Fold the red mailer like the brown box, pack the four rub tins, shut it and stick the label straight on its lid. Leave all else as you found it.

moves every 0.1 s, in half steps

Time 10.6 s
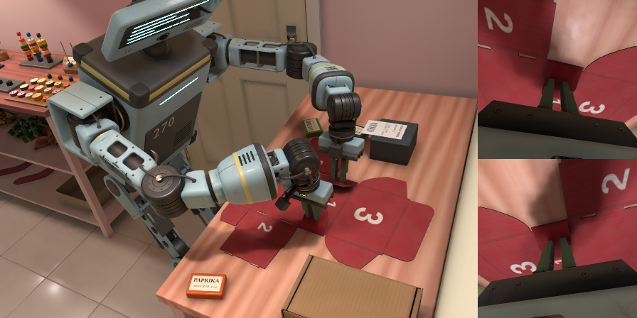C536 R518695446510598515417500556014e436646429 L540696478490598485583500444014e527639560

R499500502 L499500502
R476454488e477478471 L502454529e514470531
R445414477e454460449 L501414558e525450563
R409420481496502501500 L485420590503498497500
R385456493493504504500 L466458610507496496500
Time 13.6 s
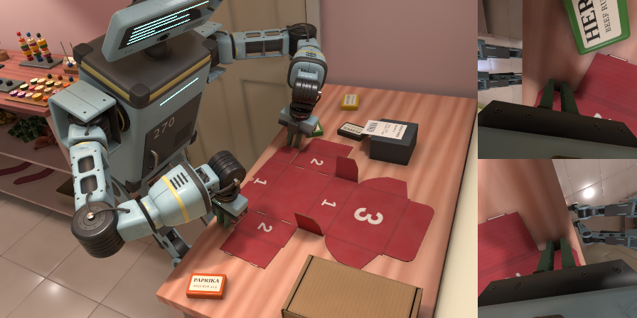C536 R458699452476595521424468557014e401651409 L513699532472595514581531451014e532640600

R511460524541478475500 L482462480463522530500
R522454539521494458500 L471454465453508504500
R531460553501512454500 L458458450456488486500
R539472559485516463500e513490500 L457470440471484473500
R545482560476512476500e553486509 L460480437486488469500
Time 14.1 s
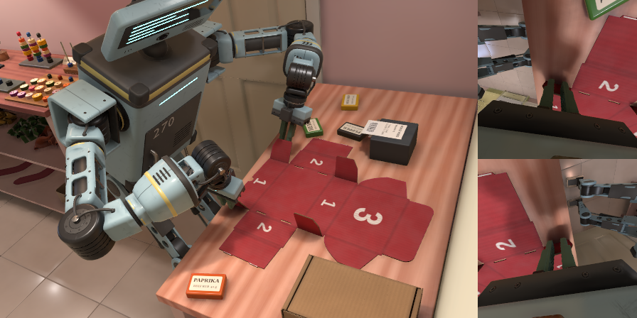C536 R464689462504595531416487552014e396650407 L506689523473595485580513442014e531638606

R544498556479508485500 L463498440494494475500
R538510549485504490500 L466512448497496482500
R529524541489502497500 L471524459501498489500
R523530535492500502500 L478530467505500494500
R516530525495500504500 L485530477505500496500e498506459
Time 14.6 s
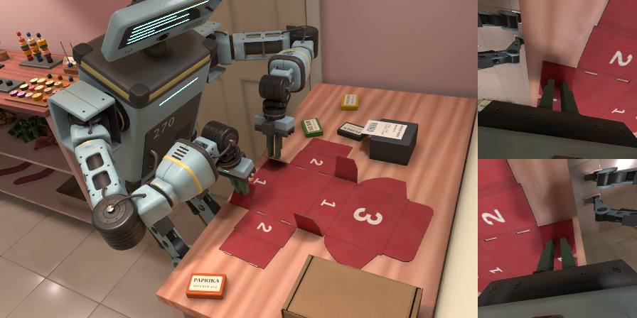C536 R473693475511598516417500556014e412651413 L497693510489598484583500444014e533638589

R511524516497500503500 L489524484503500497500e498504473
R505516509 L495516491e500502485
R501512504 L497512497e500502494
Le500504500
R501492496 L505492503
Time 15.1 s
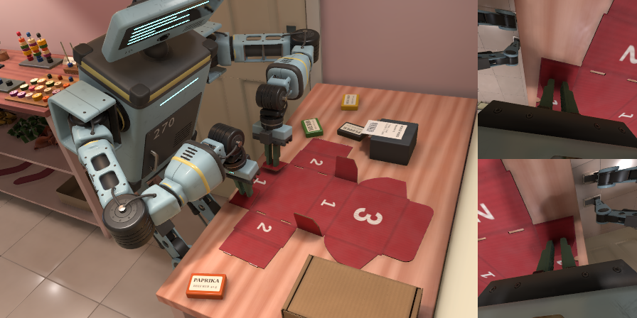C536 R474697477510598515417500556014e415653415 L496697507491598485583500444014e532639585

R500454471 L527454513
R496416443498500501500 L552416526
R483420413496502501500 L572420545503498497500
R469452395493502504500e434458468 L586452566507496496500
R460482380492504507500 L597482580508496493500e492482584
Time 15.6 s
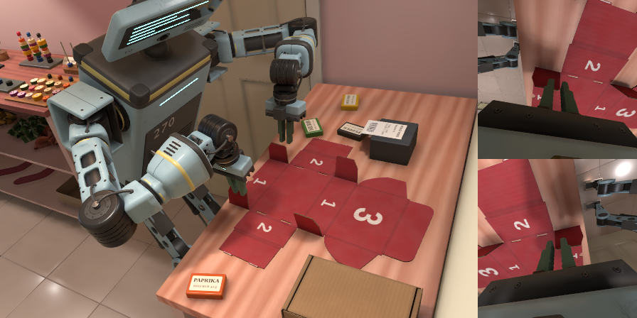C536 R471682460509599512418501557014e405644409 L510682517492599487584500445014e533632598

R457502375490504507500 L602502584510496493500e488490579
R462516372488506508500 L606518581512496492500e486500567
R473530374488506508500 L608528570512494490500e488506550
R496548380488504508500 L610546548512494490500
R512564392488504508500 L606564527512496490500
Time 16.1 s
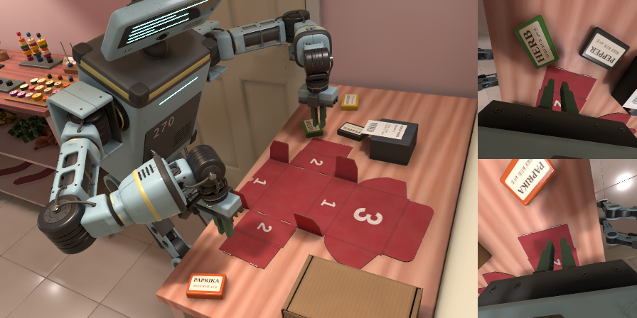C536 R464687426503600502420501560014e388642405 L538687537500600497586499449014e530632614

R514570429491504505500 L572570510
R509562468 L532564503503498497500
R504546493 L508546498
R502528499 L501528498
R502514501 L499514498
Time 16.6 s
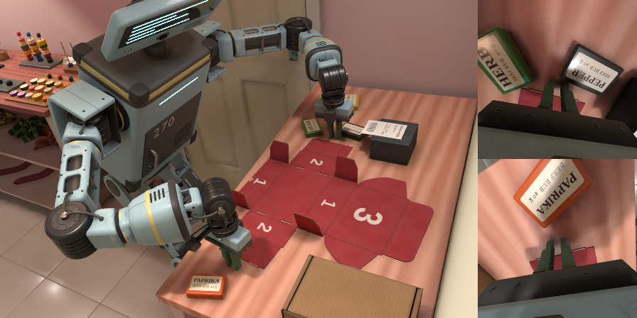C536 R466701416500600498421502561014e389646405 L548701538502600501587498450014e530637612

hold
hold
R512504511 L495504485
R521502521 L490500474
R523500520 L488500472
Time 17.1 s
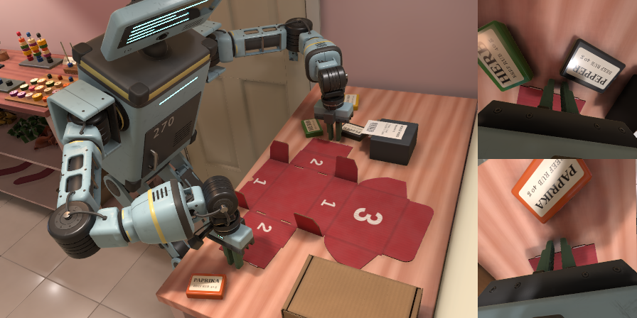C536 R467701418500600498421501561014e391647406 L547701536502600501587499450014e531638609

R515500514 L490498482
Le502492493
hold
R505500509
hold
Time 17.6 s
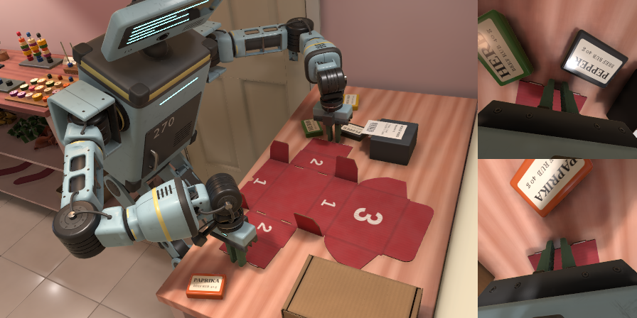C536 R468701419500600497421502562014e393647406 L547701534503600502587498450014e531637608

R505500509504500501500 L496498493499502504500
R507496508514500512500 L496496493506500519500
R507492510528500525500 L495492491513500536500
R507490510541500534500 L495490491517500549500
R505486511547496532500 L493486492514504554500
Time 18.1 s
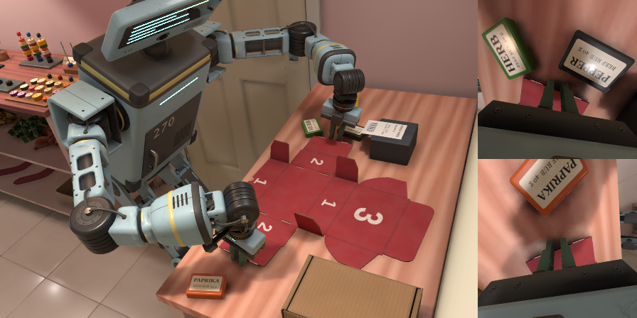C536 R469699419479596518424473559014e401647408 L547699534476596513583527451014e532637600

R504478513543484512500 L489478493497516545500
R502468514536476489500 L487468491478524530500
R505458517523484472500e471490488 L486458488466516512500
R510452520511498466500 L484452482462502499500e496486556
R519442528502508464500 L480442475466494489500
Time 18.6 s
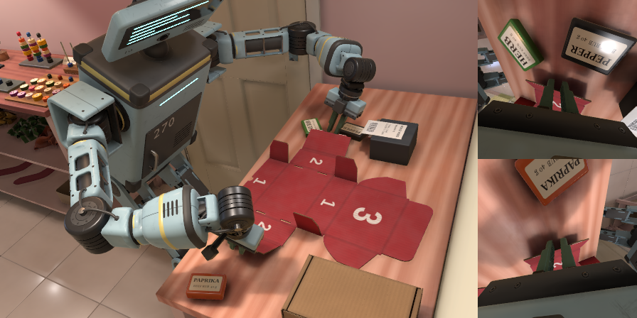C536 R470689422490593535414474544014e400646407 L545689532464593495573525437014e532637602

R525436536495512464500 L473434466468488483500
R533434547489516464500 L467434453470482478500
R539436555486520469500 L463438444474482476500
R547442565492514481500 L455442434485488486500
R551452572500504492500 L452450429e509476453
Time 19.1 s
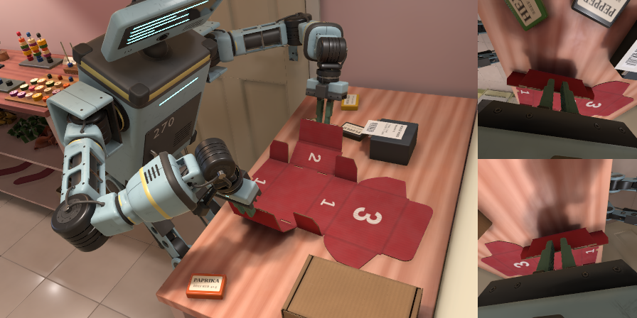C536 R480673436518595526417500556014e395642406 L535673518482595473583500444014e531632608

R554462578505500496500e565484514 L451464425495500504500e508480441
R555474580507500496500e564490519 L449476428493500506500e506490444
R556488583510500493500e559504522 L450486429492500507500e505498446
R559506585514500490500e553518524 L453496433491500505500
R554522578516500489500e544526522 L459508439491500505500
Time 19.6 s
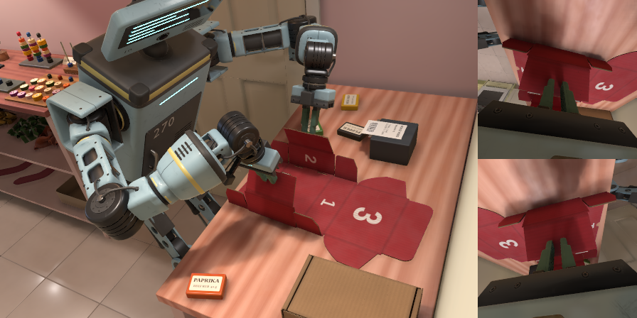C536 R495670458524591535417500556014e412642411 L522669499478592468583500444014e533629593

R548534571514500492500 L463516446492500507500
R541540559512500492500 L467520453492500507500
R530536543510500493500 L478516467
R499498498498500501500 L505494509501500498500
R470452457486500508500 L533468549510500493500
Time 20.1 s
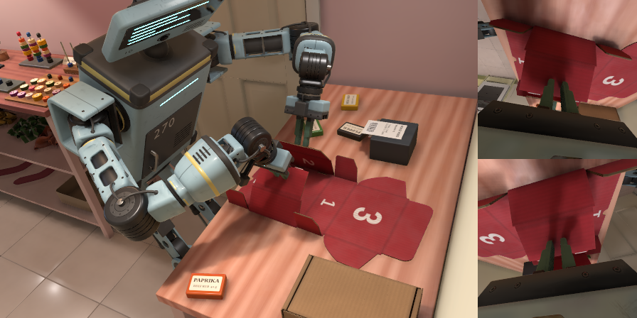C536 R500674466526588539417500556014e418648415 L519670493477591465583500444014e533632587

R456422436479500513500 L548446569516500489500e500454534
R454422437476500518500 L545440568517500489500
R464436450476500518500 L536450550517500487500
R482464474479500515540 L515474529517500489540
R512504511488498510540e530480516 L484504524517500489540
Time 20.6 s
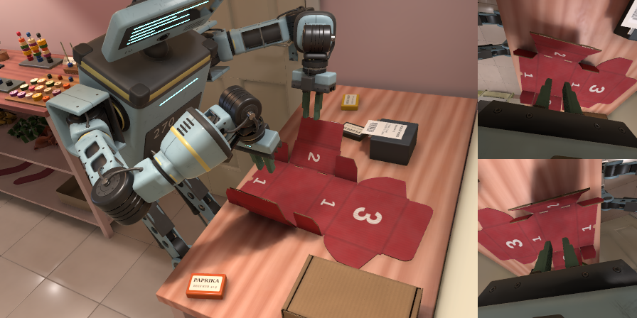C536 R492659455515597521417500556028e418633413 L527659507487597480583500444030e532622592

R541538546499500502540 L454526528517500489540
R557562573508500493540 L431544535517500489540
R563574586517500487540 L420554539519500488540
R564582589526500482540 L424564537519500488538e499502484
R564586589532500480531 L434572532517500489500
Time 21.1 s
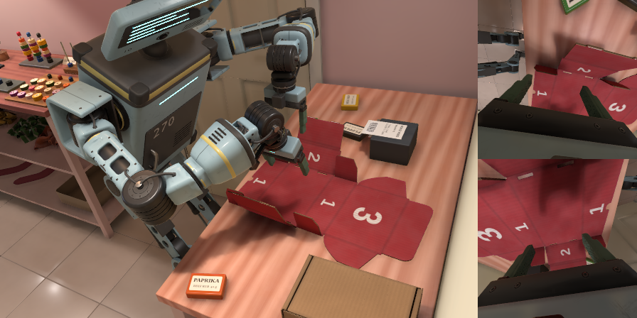C536 R508677476523591534417500556100e428643421 L508672516498600497583499444102e532622591

R561590586528500481500 L460568520510500493500
R555594580521500485500 L482558510
R542578563510502491500e523550535 L496530501
R527562542e518530526 L498510501
R514544519
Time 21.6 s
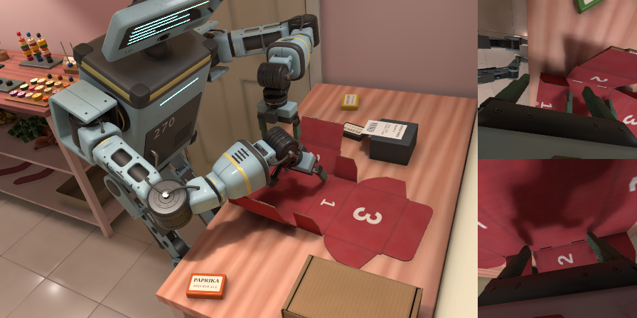C536 R519698492530584545417500556110e434659431 L504682518500600500583499444104e533627588

R506530505
R499522498
hold
hold
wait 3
L504500499
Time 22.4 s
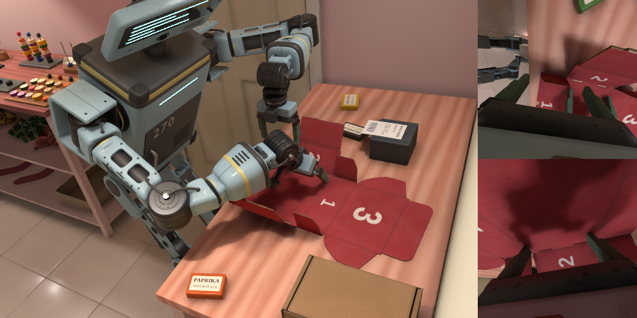C536 R519699492531583546417500556109e434661432 L504682518500600500583499444104e533627589

L506500498
hold
hold
hold
R498524501 L496528495501502502496e500506492
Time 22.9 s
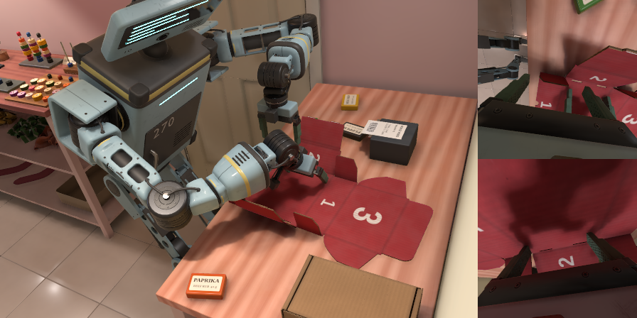C536 R519699492531583546417500556109e434661432 L504683517500600499583499444104e533627589

R498528501 L494554493
L500556492
L508544491
L517526489
L521508487
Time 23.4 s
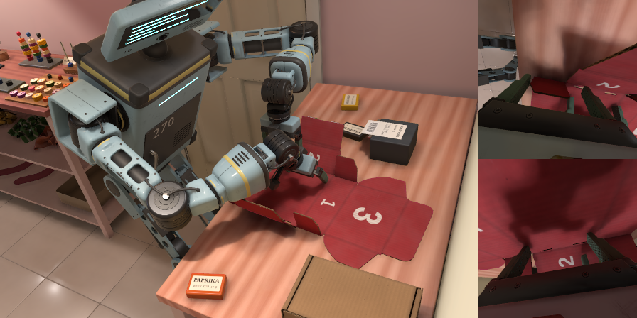C536 R519699492532583546417500556109e434661432 L505694515499600500583500444100e533633586

L521494487
L519488488
L521482485
L526478482499498496500
L532472476
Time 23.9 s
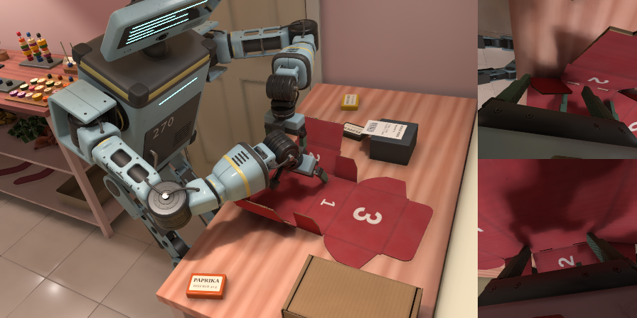C536 R519699492532583546417500556109e434661432 L508689513498600502582502443101e533631585

L539468470
L549470462
L554478457
L560488455e496488474
L558498456e495492470
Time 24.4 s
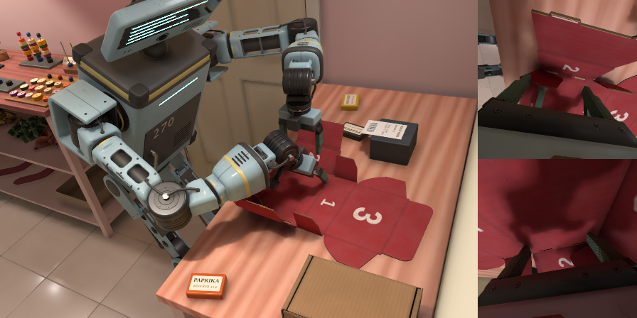C536 R519699492532583546417500556109e434661432 L520683504499600501583502444100e532627579

L553508461e496502472
L543514470e496502480
L528514481e498506486
R498522499497500503460 L514512492e499504498
R493488498 L507512496
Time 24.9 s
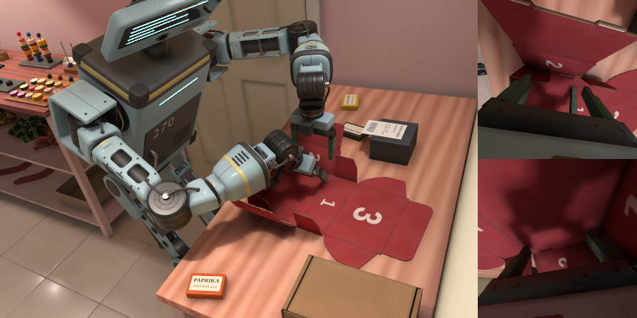C536 R519699492531584545417500556100e434661432 L527684499498600501583502444100e531628574

R486446494493500506500
R473404481493500504500
R452396473493500504466
R425424499e469460459
R411464539e470482469
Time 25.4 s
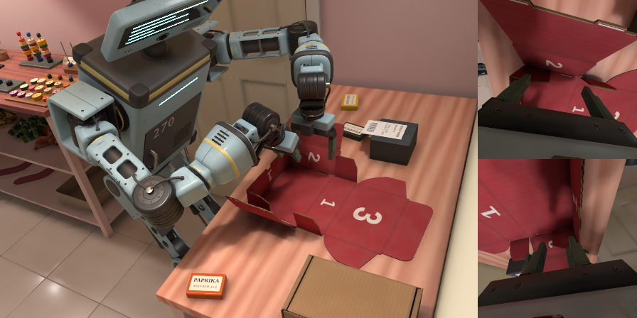C536 R505678491529586541418501557044e431650425 L527684499498600502582503443100e531628574

R441524561
R483568561501498502470
R510576547501498502500
R518556526500500500470
R514532511
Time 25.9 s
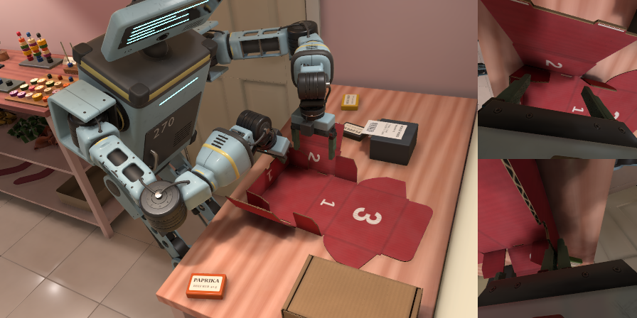C536 R502690503528587541417500556003e432657428 L526684499498600502582503443100e531628574

hold
hold
hold
hold
R506520505 L520490490
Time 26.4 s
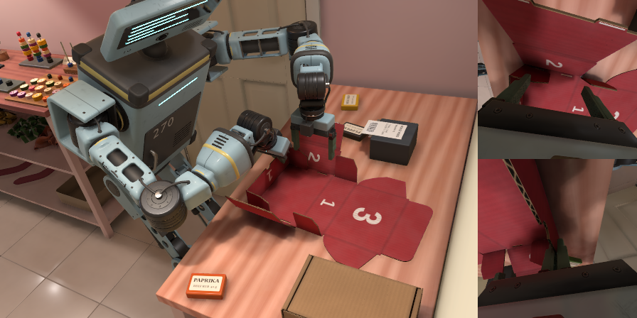C536 R502690503528587542417499556002e432657428 L527684498498600502582503444100e531628574

R506524505 L535472479
L560470463
R506526505 L579486451
L575520457
L556552471
